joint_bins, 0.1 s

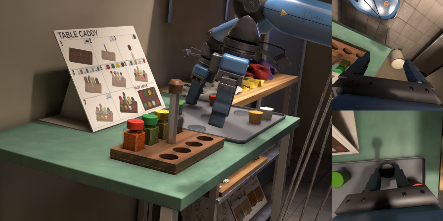R joints 39 30 39 12 -55 139, 533 -533 36, 29 -2 -96, -6 -100 0, 39. L joints 6 -33 134 0 -91 1, 268 238 174, 17 3 -98, -12 99 0, 94. Torso joints 830. Base. Camera 46 1284 422, 30 -93 -23, -94 -32 8

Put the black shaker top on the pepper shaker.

129 123 144 132 112 106 90 128 128 128 128 128 128 255 128 128 128 128
